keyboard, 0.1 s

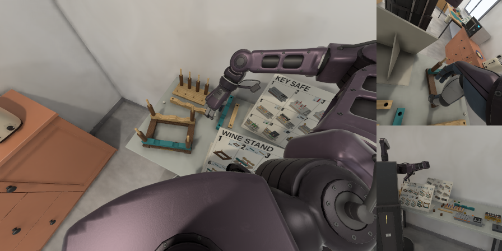R 112 435 279, 9 100 2, -78 8 -62, 37, tips 13 15 104, 20 65 105, 5 65 105, -8 33 56, -18 33 50. Base. Camera 642, 0 89 45, 100 0 0

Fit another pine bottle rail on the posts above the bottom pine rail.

B -16 -19 0.0
